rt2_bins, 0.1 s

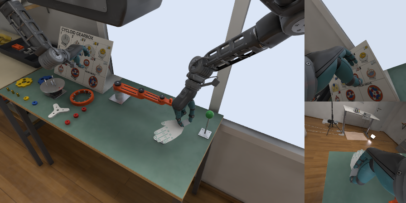R 184 -202 945, -9 -26 -96, -88 47 -5, 16, tips 14 25 124, 16 67 125, 7 45 62, -10 43 56. L 221 398 1019, 51 15 -85, -81 -25 -53, 52, tips 15 -14 124, 24 -81 126, 7 -80 125, -10 -40 66. Base. Camera -370 -406 1555, 63 41 -66, 55 -84 0

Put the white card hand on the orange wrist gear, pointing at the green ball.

0 133 132 131 137 125 148 253 128 128 128 128 128 128 128 128 128 128 128 128 128 128 128 128 128 128 116 128 128 128 128 128 128 128 128 128 128 128 128 128 128 128
